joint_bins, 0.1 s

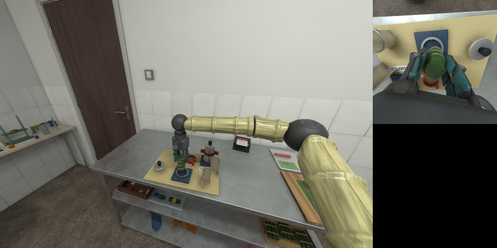R joints 105 20 81 97 103 85 -74, 715 84 120, 1 0 -100, 51 86 0, 42. Torso joints 550. Base. Camera 142 7 593, 91 8 -40, 8 -100 0

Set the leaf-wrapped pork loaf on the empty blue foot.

127 129 128 130 127 127 129 93 129 128 128 128
